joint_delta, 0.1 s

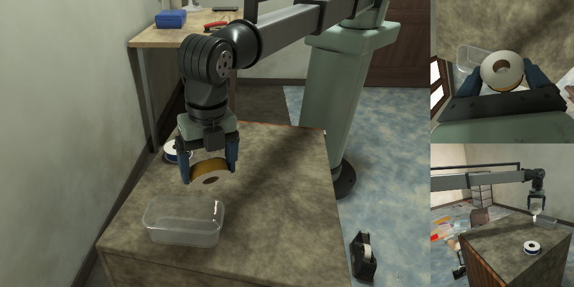R joints 76 90 294 294 -2 -91 -56, 304 -1053 141, -3 1 -100, 34 94 0, 83. Camera 640 -1311 484, -64 53 -55, 64 76 -2

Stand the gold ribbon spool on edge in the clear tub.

R514499505505554544550486
